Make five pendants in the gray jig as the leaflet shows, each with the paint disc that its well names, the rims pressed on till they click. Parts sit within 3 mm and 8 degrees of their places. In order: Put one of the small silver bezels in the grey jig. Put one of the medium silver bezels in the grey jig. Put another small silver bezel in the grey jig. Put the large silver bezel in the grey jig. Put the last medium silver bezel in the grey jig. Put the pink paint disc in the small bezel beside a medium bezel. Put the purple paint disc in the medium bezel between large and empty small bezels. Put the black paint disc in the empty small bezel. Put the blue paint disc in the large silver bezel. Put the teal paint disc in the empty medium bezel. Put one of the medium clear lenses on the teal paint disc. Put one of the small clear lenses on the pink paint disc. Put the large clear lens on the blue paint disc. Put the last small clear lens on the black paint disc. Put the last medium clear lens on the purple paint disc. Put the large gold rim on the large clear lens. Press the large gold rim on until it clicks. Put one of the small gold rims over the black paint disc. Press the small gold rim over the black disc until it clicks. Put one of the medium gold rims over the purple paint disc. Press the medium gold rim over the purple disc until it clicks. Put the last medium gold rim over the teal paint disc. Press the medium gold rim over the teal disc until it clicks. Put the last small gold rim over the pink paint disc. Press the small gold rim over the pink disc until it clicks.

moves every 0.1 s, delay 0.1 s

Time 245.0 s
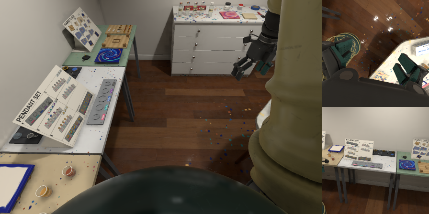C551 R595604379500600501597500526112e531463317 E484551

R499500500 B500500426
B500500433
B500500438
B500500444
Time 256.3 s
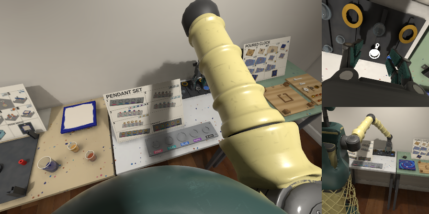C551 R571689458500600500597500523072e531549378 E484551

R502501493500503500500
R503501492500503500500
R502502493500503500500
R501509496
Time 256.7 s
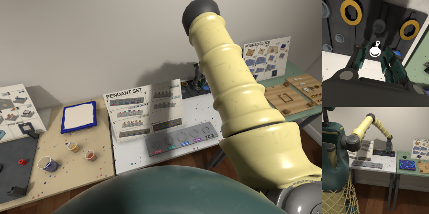C551 R572689456500600500598500520044e531548378 E484551

R500515498500501500500
R500513500
R500507500
hold
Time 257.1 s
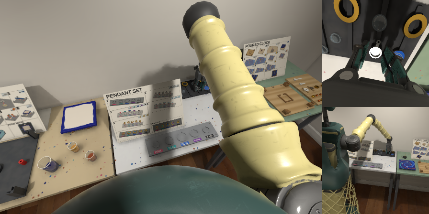C551 R572694455500600500598500518044e532552378 E484551

hold
R499499500500500500483
hold
hold
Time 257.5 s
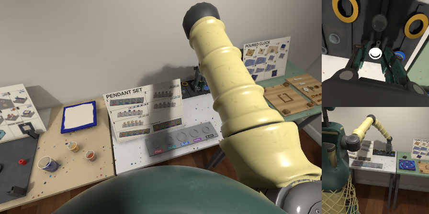C551 R572695455500600500598500518044e532552379 E484551

hold
hold
hold
R500500499500500500495
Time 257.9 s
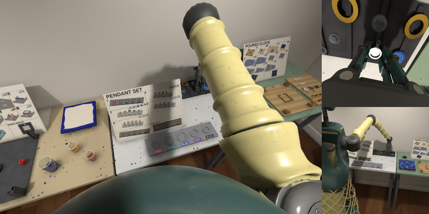C551 R572695455500600500598500518030e532552379 E484551

hold
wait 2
R500494500
R500487498
R499479491
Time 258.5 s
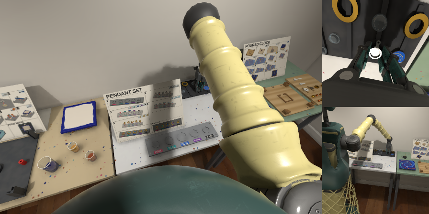C551 R572694455500600500598500518030e532552378 E484551

R499476479e491469491
R499482464e492466490
R499491451500499500500e497464489
R499498444499498500500
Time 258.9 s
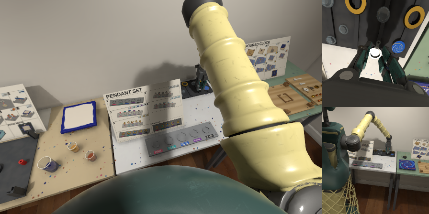C551 R572686447500600501598500518030e530540375 E484551

R500499444499498500500
R500500444499498500500
R499500443499498500500e513473491
R499500443499498500500
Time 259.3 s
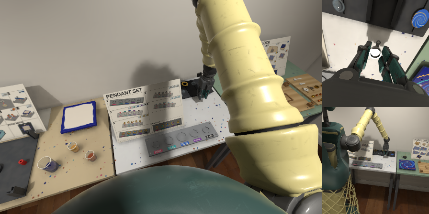C551 R571686420500600501598500521030e535522370 E484551

R499500444499498500500
R499500445499498500500
R499500444499498500500
R499500444499498500500
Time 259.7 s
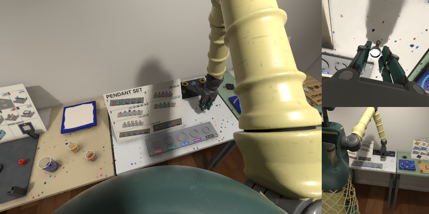C551 R571686396501600500597499524030e548512366 E484551

R499501446499498500500
R499505452500497500500
R499509461
R499511475
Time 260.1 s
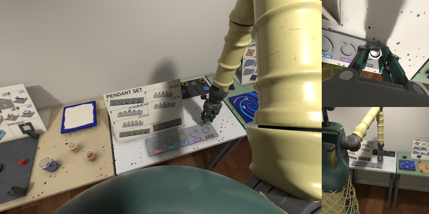C551 R570687374501600500596499527030e568510363 E484551

R500510487499499500500
R499506495
hold
hold
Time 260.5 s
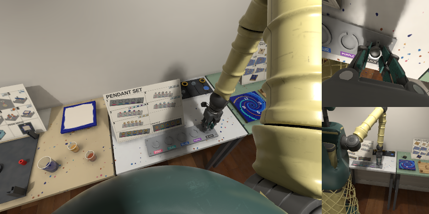C551 R570691368501600499596499528030e572512364 E484551

hold
hold
hold
hold
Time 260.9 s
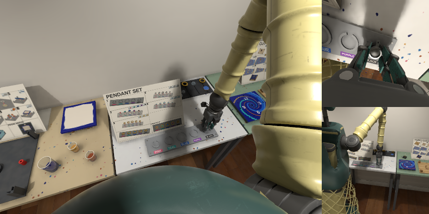C551 R570691369501600499596499528030e571512364 E484551

hold
R500500499
hold
hold
hold
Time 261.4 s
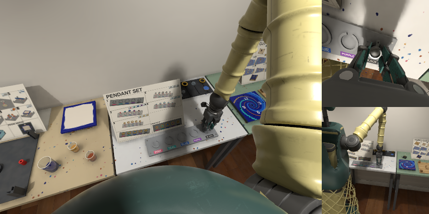C551 R570691368501600499596499528030e572512364 E484551

R500502498
R500505497
R500507498
R500508500
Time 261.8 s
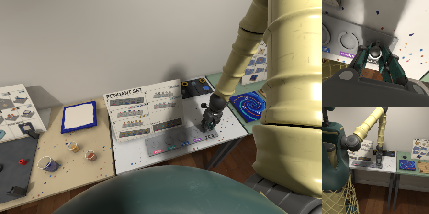C551 R570692368501600500596499528030e573513365 E484551

R499507500
R499505499
R499505499
R500505500
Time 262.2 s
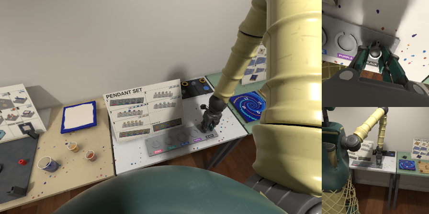C551 R570695368501600499596499528030e574516366 E484551

R500503500
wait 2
R500500500
R501499500
R501500500
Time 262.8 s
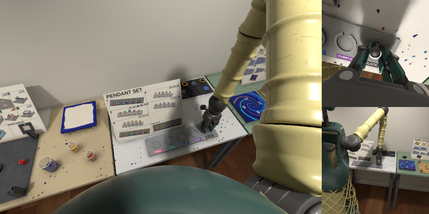C551 R570696368501600499596499528030e575517366 E484551

R500502500
hold
hold
hold
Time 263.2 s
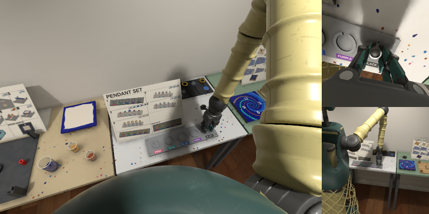C551 R570696368501600500596499528030e575518366 E484551

R500500500
R500499500
R500500500
R499501500
R499502499
hold
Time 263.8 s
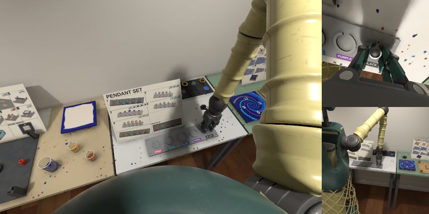C551 R570696368501600500596499528030e575518366 E484551

hold
R500500500
R500499500
R500500500
R499501500
R499502500
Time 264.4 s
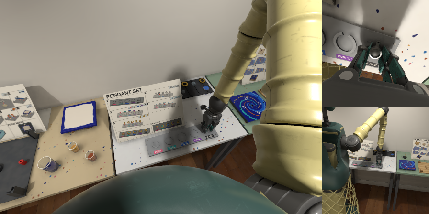C551 R570696368501600500596499528030e575517366 E484551

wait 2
R499501499
R499500499500500500510
hold
R500500500
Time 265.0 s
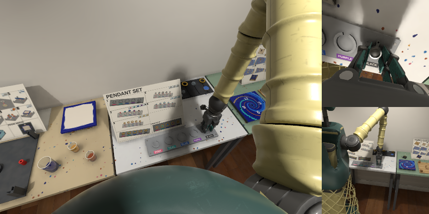C551 R570696368501600499596499528035e575517366 E484551

R500499500
hold
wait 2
R500495500
R500488500500501500500
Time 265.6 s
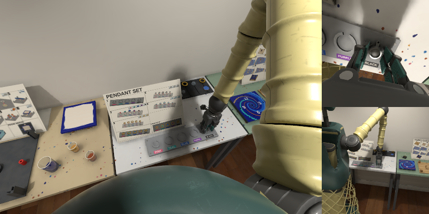C551 R570696368501600499596499528040e574517366 E484551

R498477503500505500500
R497470509500512500526
R495471524500523499500
R493476539500533499500
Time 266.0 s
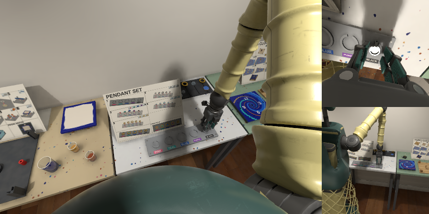C551 R570687370501600500598499519041e569509363 E484551

R491483549500538500500e423498500
R491490552500539500500e423512503
R492496552500538499500e423525504
R491499552500538499500e430533504
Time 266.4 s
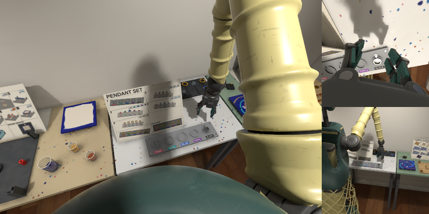C551 R567680389501600500594499467066e538507363 E484551

R489502552500538500500e442538505
R488505552501539500500e452540505
R485507551501539499500
R480507547501538499500
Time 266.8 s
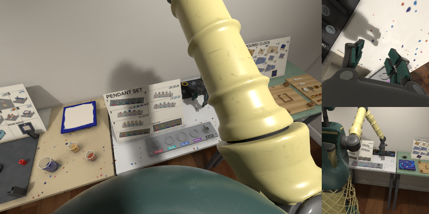C551 R563680412500600499561499421066e511524365 E484551

R472506543501539499500
R465505537501539499500e466534495
R459504530501538500500e466530492
R454505524501538500500e466527489
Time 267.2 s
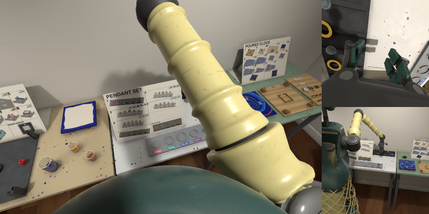C551 R551683430501600499509499400066e495540365 E484551

R452507519501539499500e467525487
R452510514501539499500e472523488
R457511509501538500500e488507494
R465512504501537500500e504493501
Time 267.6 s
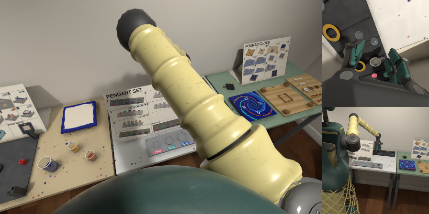C551 R528686440501600499447500415066e481552359 E484551

R477509502501529500500e509491504
R487507500501519500500e507494503
R494503499501510500500e504496502
hold
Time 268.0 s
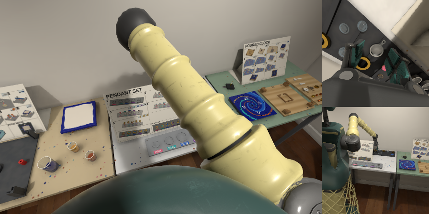C551 R519690441500600500420500439066e483549360 E484551

hold
R500500500
hold
hold
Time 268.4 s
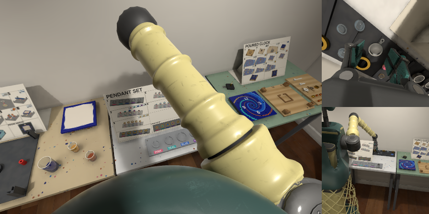C551 R519690441500600500419501442066e483549360 E484551

hold
R501502499500498500486
R502506498500496501500e511497506
R502509498500496501500e513497507
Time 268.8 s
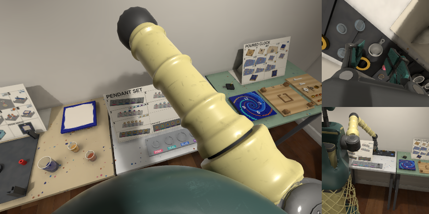C551 R519692440500600500420500439052e485549361 E484551

R501509500e512499507
R499507500e509499505
R499504500e508498504
Re504499502
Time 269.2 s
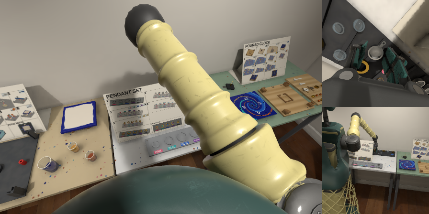C551 R520695440500600500422500438052e489548364 E484551

R500500500
R500500500500500500483
hold
hold
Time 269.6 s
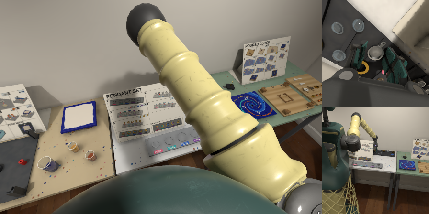C551 R520695440500600500422500438046e489548364 E484551

hold
hold
R500499500500500499494
hold
hold
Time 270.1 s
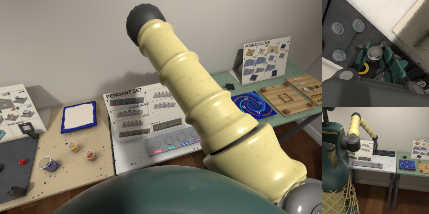C551 R520695440500600500422500438039e489549363 E484551

hold
R500495499e506491501
R501488499e510484502
R505477499e512477501
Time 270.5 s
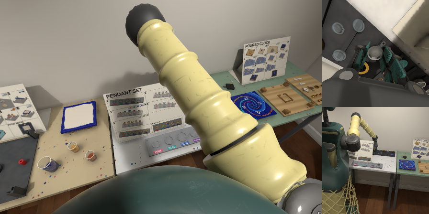C551 R520694440500600500421501438039e491545364 E484551

R511471497499498501500
R526471494499488501500
R540476490500476500500
R549483487500468500500
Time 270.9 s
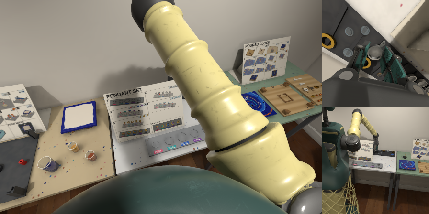C551 R528682438500600500430500429038e501532364 E484551

R551488485499466500500
R550492481499465500500
R547493477500466500500
R541494468500465500500
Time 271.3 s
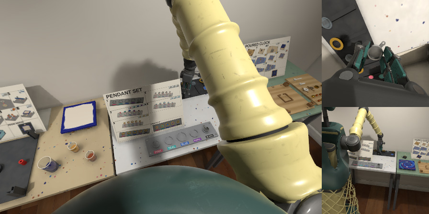C551 R549678431500600500473500404038e523520367 E484551

R532495460499465500500
R517497453499466500500
R504498448499466500500
R495499446500465500500
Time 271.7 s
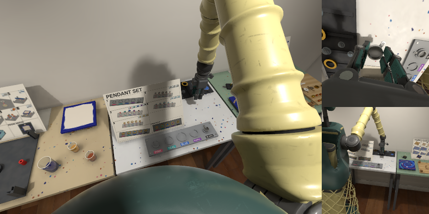C551 R560676416500600500518500402038e538511365 E484551

R492498446500465500500
R489499447499466500500
R485500448499466500500
R480501450499466499500
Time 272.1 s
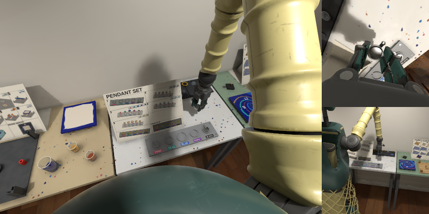C551 R557676393500600501565501424038e549502360 E484551

R474501453499466500500
R468504457499465500500
R464508462499465500500
R460513466499465500500
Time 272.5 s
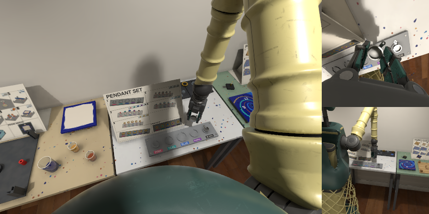C551 R546677373500600501594500466038e544499358 E484551

R458515470499466500500
R457518473499466500500
R458519474500466500500
R462518478500466501500
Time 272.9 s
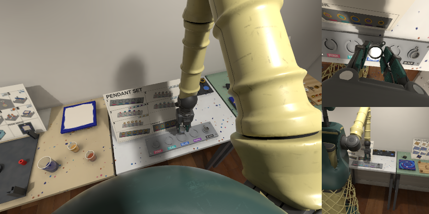C551 R525685359501600500597499524038e518507358 E484551

R469515483499468501500
R479512489499476500500
R487507494500486500500
R494503497
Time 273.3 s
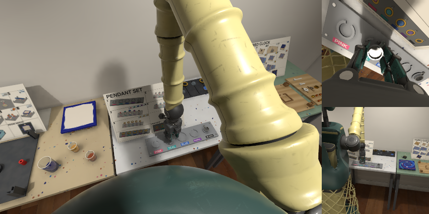C551 R514690353501600500581499559038e505512357 E484551

R498501498500499501500
hold
R501499500500500500500
hold
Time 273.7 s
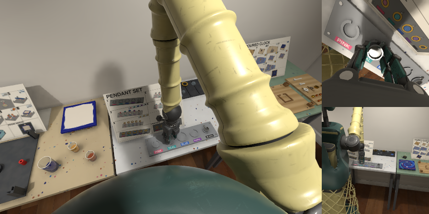C551 R512691352500600500578500563038e504513357 E484551

hold
R500500500
hold
hold
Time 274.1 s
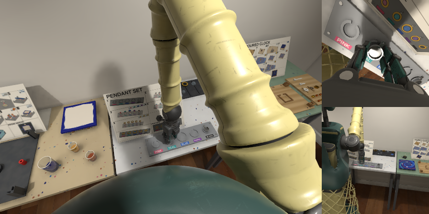C551 R513691352501600500578499563038e503513357 E484551

hold
R498502499500500499500
R496504498
R497505498501500499500
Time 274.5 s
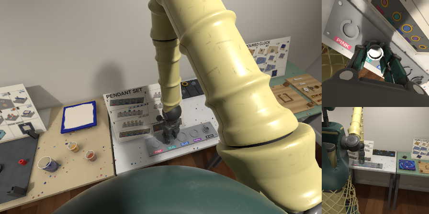C551 R512691352501600500578499563038e502513356 E484551

R499505499
R500505500
R500506500
R500506500
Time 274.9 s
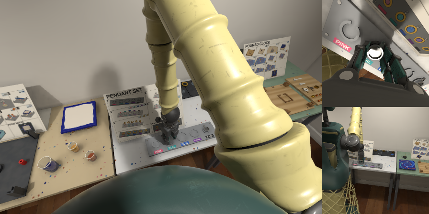C551 R512694351502600501578498563038e499516357 E484551

R499505500
hold
R500501500
hold
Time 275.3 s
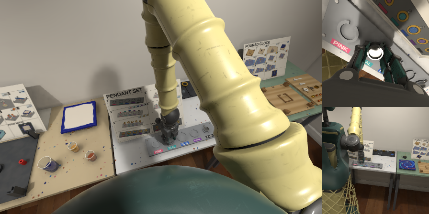C551 R511696351502600501578498563039e498518357 E484551

hold
R500501500499500500510
R500501500499500500509
hold
